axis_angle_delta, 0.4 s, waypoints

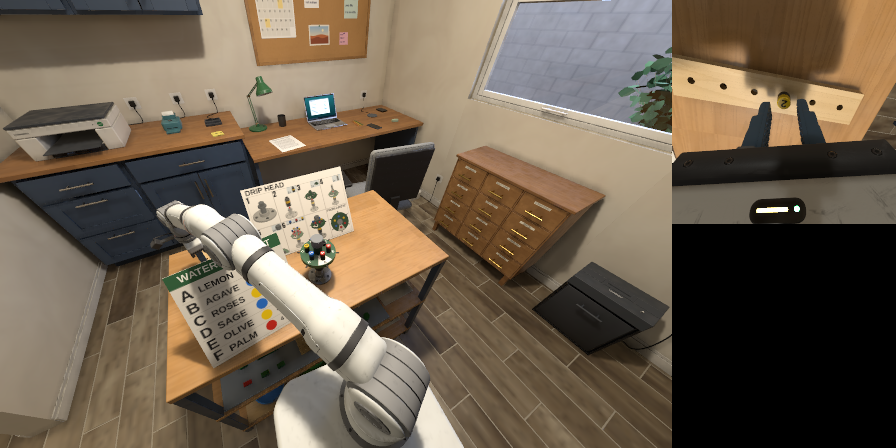R 688 400 63, 0 0 -100, 92 39 0, 28. Base. Camera 1 120 743, 68 -27 -68, -36 -93 0

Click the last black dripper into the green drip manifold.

position: 0.1 -0.2 -3.2
base: 0.0 0.0 0.0
